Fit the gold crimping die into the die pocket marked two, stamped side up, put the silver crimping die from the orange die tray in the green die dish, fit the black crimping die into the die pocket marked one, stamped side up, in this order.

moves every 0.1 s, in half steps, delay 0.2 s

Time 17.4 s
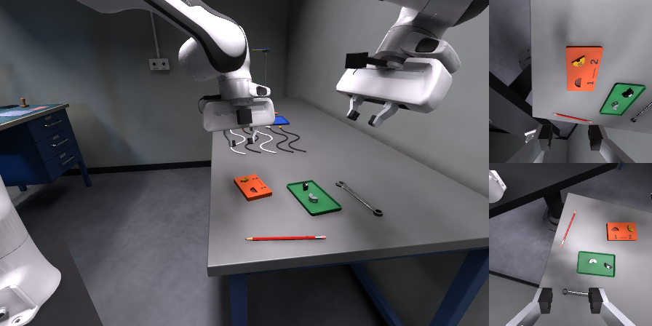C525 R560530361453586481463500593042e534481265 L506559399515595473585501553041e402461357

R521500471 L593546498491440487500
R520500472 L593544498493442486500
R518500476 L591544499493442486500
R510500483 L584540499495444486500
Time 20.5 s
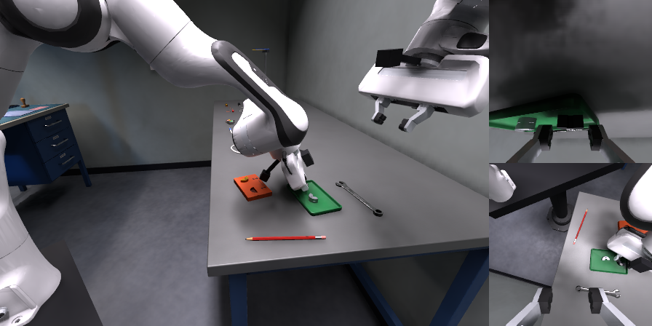C525 R566530353453586481463500593042e534476259 L544586398550586492516500599029e432483359

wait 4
L500490500
L500478500500502500500
L494466499500510500500
L489462498500522500500
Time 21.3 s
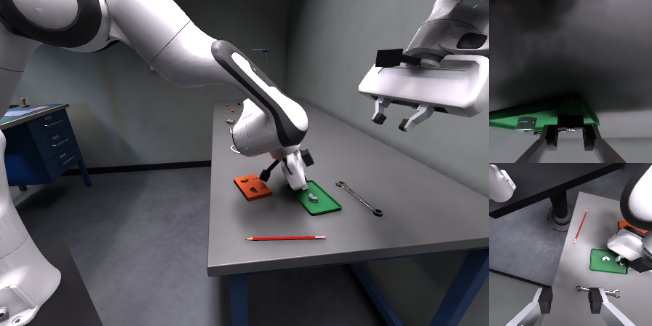C525 R566530353453586481463500593042e534476259 L544585398550586492516500599028e431482359

L481464496500540500500
L472476495498556501500
L465488495498568501500
L459496494498576501500
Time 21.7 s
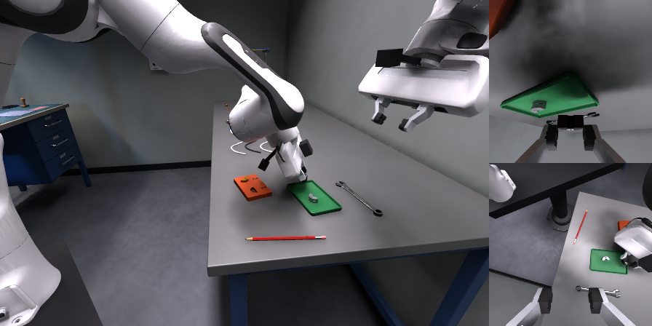C525 R566530353453586481463500593042e534476259 L541577397547586481539499592028e426478362

L458498492498578501500
L458500495498580501500
L458502495498580501500
L456502496498578501500
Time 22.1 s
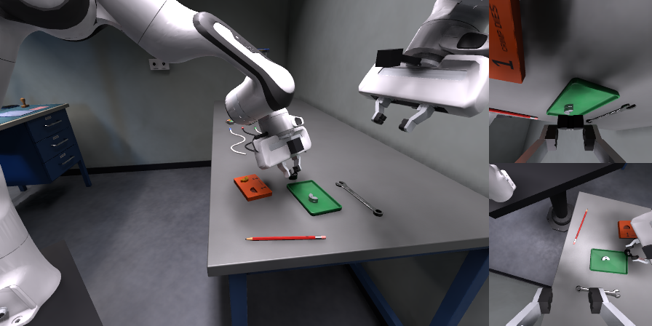C525 R565530353453586481463500593042e534476259 L532576395528587459584499555028e423479368

L458502495498578501500
L459500496499580503500
L456502496499580503500
L456502496499578503500
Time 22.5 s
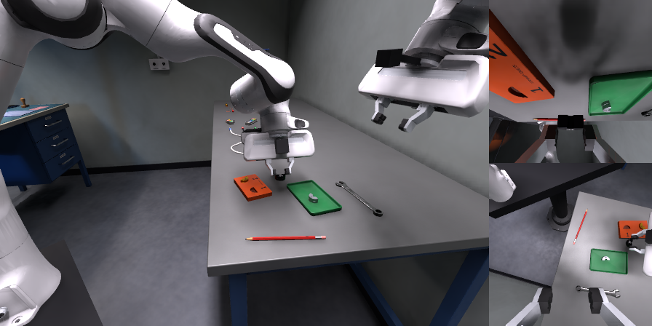C525 R565530353453586481463500593042e534476259 L522576394499587450600499496028e425482372

L459502496501578502500
L462502497501578502500
L462502497501574502500
L466504499501568502500
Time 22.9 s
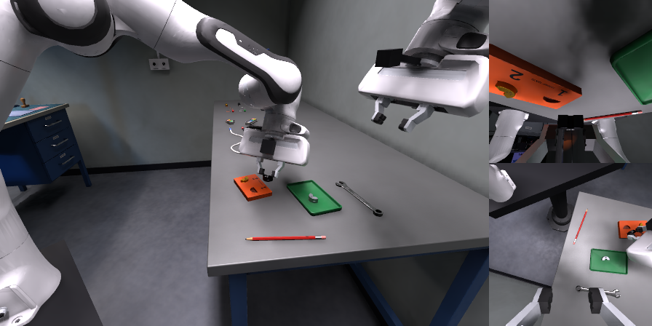C525 R566530353453586481463500593042e534476259 L513576394470587460579499439028e427484371

L473512499501554502500
L482518498501538502500
L490520500501520502500
L497516499
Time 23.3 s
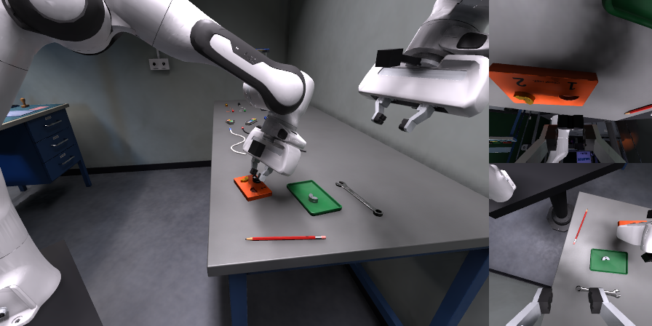C525 R566530353453586481463500593042e534476259 L506578393455587478543500410028e427482368

hold
hold
hold
hold
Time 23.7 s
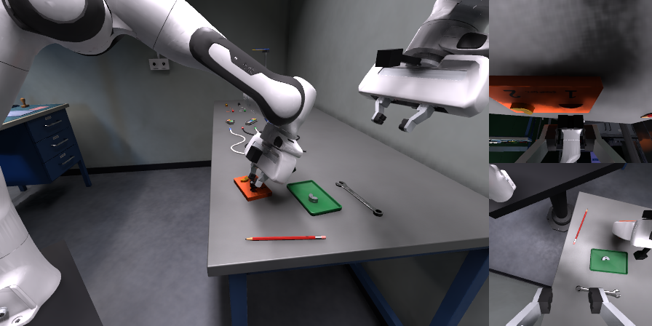C525 R566530353453586481463500593042e534476259 L505581393453586481538500408028e428483368

hold
L501502502
L503508501
L503512501
L500510500
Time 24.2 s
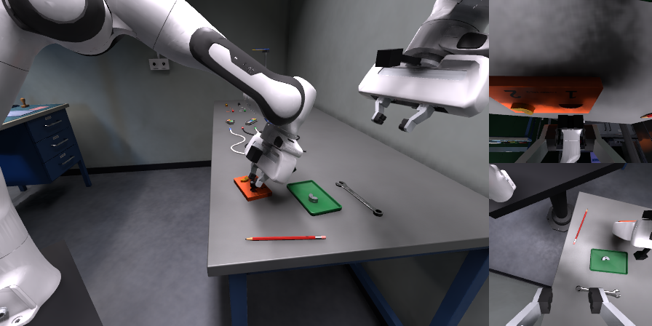C525 R566530353453586481463500593042e534476259 L506582393454586481538500408028e428483369

L500508500
L500508500
L500508500
L500506500
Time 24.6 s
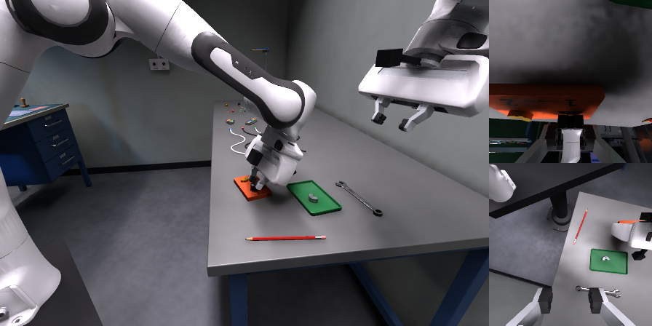C525 R566530353453586481463500593042e534476259 L506584393454586481538500408028e429484369

L500506500
L500506500
L500506500
L500504500
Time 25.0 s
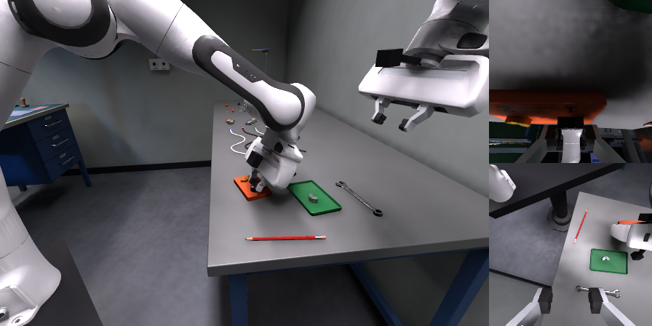C525 R566530353453586481463500593042e534476259 L506585393454586481538500408028e429485369

L500504500
L500504500
hold
hold
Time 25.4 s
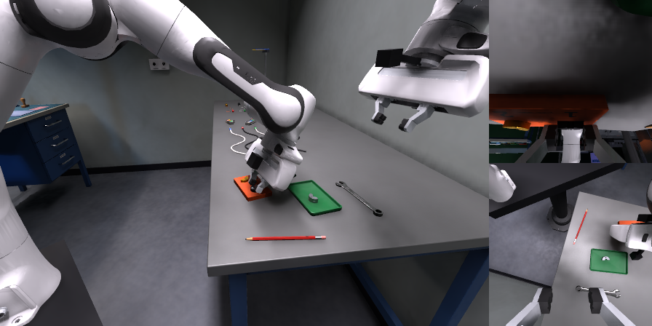C525 R566530353453586481463500593042e534476259 L506586393454586481538500408028e429485369

L500500500
hold
hold
hold
L500500500500500500513
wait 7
L500484500
L500466500
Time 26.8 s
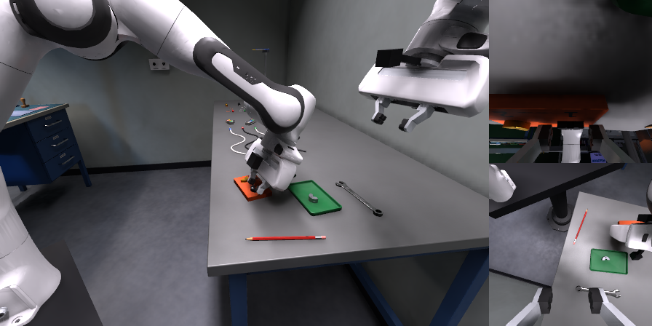C525 R566530353453586481463500593042e534476259 L506586393454586481538500408041e429485369

L498436501
L494416502500500500539
L482400502
L471402503
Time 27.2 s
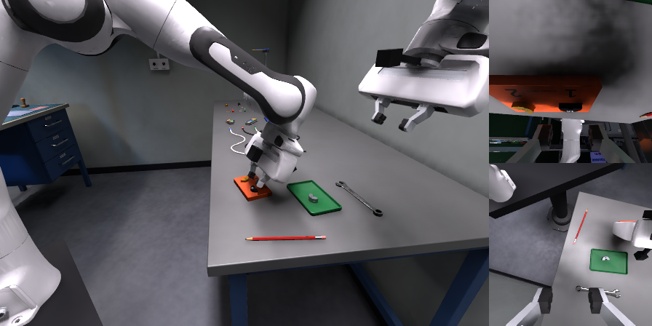C525 R566530353453586481463500593042e534476259 L505576394454587481538500408041e426480367

L458420506
L451444506
L451470506
L457488508
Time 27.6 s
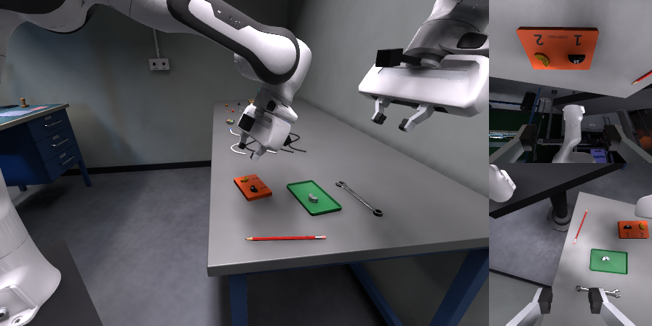C525 R566530353453586481463500593042e534476259 L496555395454587481538500408080e416470363

L467500505
L478500503
L489500502
hold
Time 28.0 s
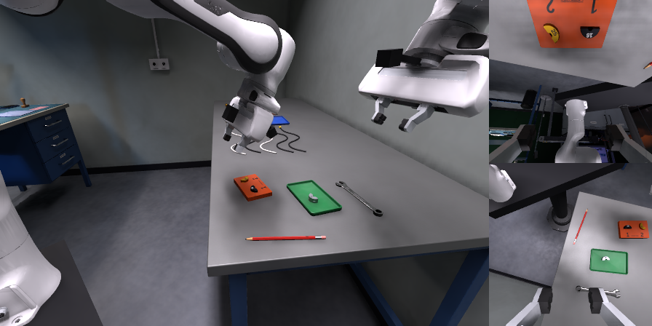C525 R565530353453586481463500593042e534476259 L489554396454587481538500408080e411467360

L500500500
hold
hold
hold
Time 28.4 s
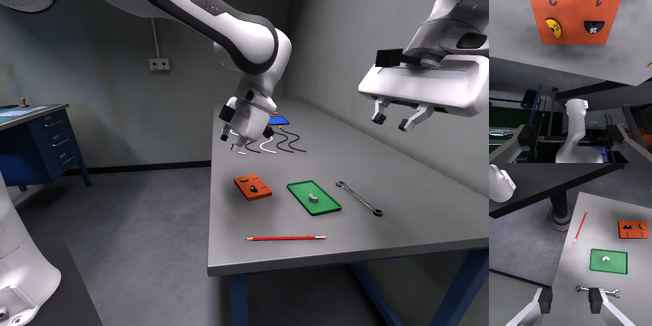C525 R565530353453586481463500593042e534476259 L488554396454587481538500408080e411466360

hold
hold
hold
hold
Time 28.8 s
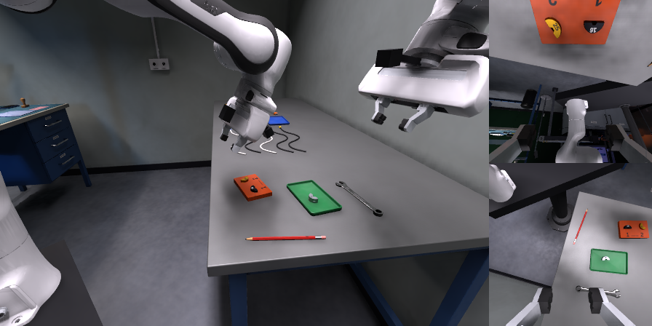C525 R565530353453586481463500593042e534476259 L488554396454587481538500408080e411466360

hold
hold
hold
hold
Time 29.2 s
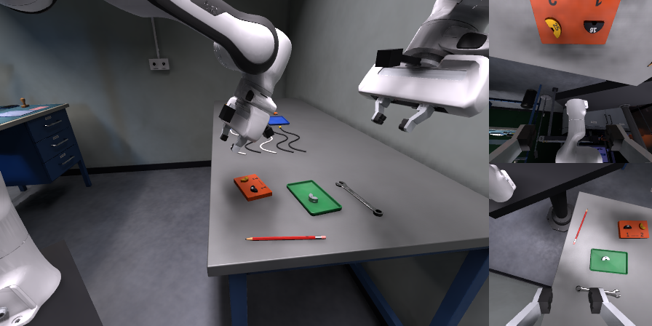C525 R565530353453586481463500593042e534476259 L488554396454587481538500408080e411466360

done
